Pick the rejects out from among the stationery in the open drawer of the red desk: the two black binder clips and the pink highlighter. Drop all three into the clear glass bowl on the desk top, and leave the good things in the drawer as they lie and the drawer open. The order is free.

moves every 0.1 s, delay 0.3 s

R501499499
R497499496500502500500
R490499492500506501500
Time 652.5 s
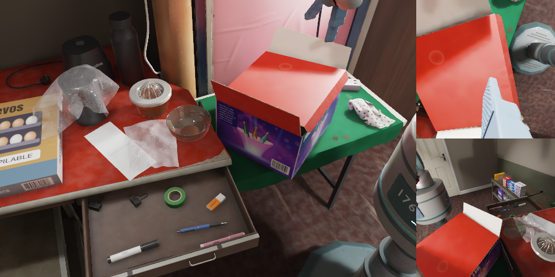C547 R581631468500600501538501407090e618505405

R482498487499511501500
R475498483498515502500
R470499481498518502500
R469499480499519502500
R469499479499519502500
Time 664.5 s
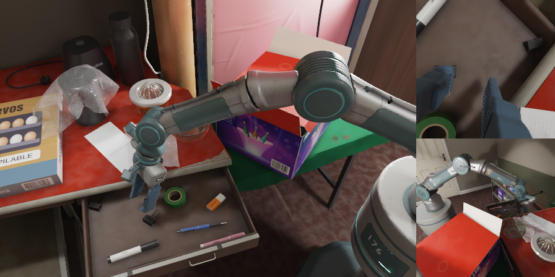C547 R443702385468594489437487577042e550604379

R504501493500496500500
R507503485500492500500
R511505477501487500500
R512507474501485499500
R508511478500488499500
R502514485499493500500
R499515492
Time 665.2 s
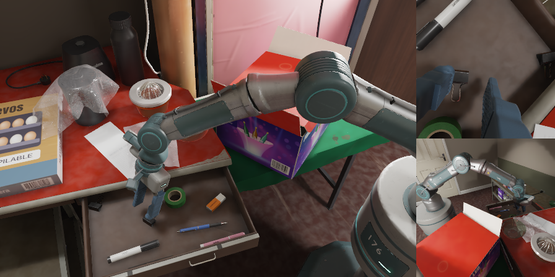C547 R445705378469594486427487567042e551603378

R498512496
R499505498
hold
hold
R502498500500500500483
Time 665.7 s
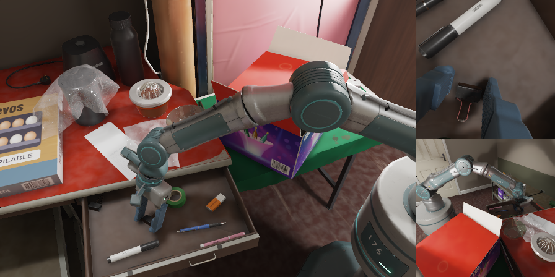C547 R445712373472594482422488561042e548607376

hold
R501499499
hold
hold
hold
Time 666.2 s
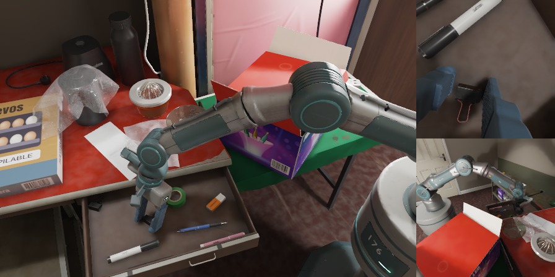C547 R446712373472594482422488561033e548607376

R501499500500500500492
hold
hold
R505487502
R508475504
R511461509501501500500
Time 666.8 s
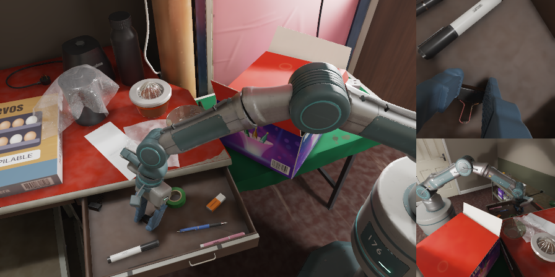C547 R445712372472594482422488561030e548608376

R511456513502502499500
R510451517503504499500
R509450521504505498500
R509451526505506498500
R510454530505506498500
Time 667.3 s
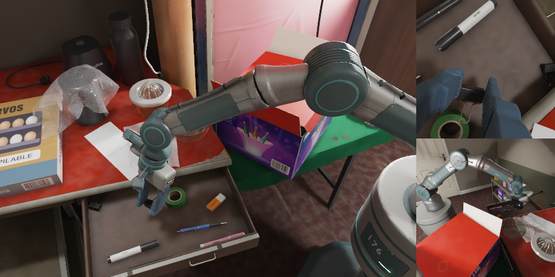C547 R449696377471595485423487562030e553597377

R513463537505506498500
R516473545505507498500
R517485550505506499500
R518492552505506499500
R518496552505506499500
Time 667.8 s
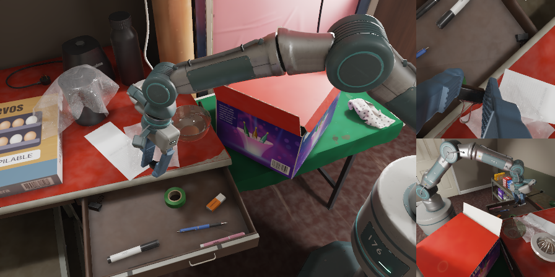C547 R455674394473596495430484569030e562586380

R519497552505506499500
R519497552505505499500
R519497552505505499500
R518499552505506499500
R517504548505506500500
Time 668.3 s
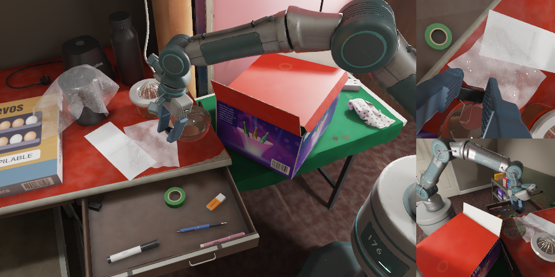C547 R463671421475597506437479575030e567583389

R513515535504504500500
R509525521503503500500
R504531509
R502530502501501500500
R502524499501501500500
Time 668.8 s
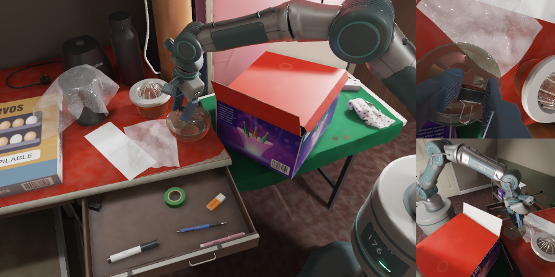C547 R471675445477596514443474578030e569584398

R502517499
R501509499
hold
hold
hold
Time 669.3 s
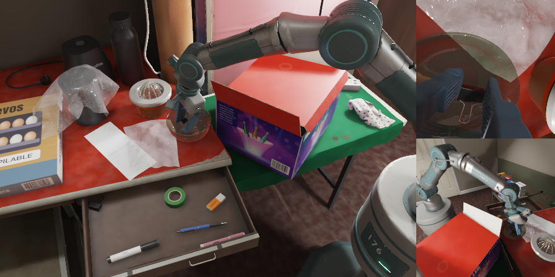C547 R471689446477596517445473579030e566589400

R502498499
R502498499500500500512
hold
hold
hold
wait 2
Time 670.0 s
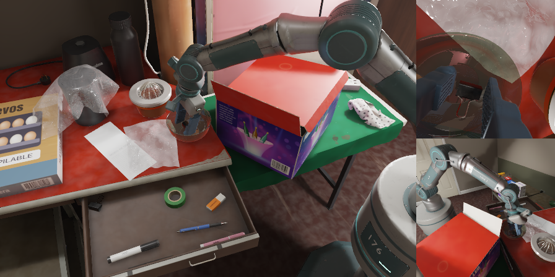C547 R471689446477596517445473579043e566589400

R500487499500498501500
R499474497500495502500
R496460492500493502500
R491458485500490503500
R481469472501487504500
R475486461502486505500
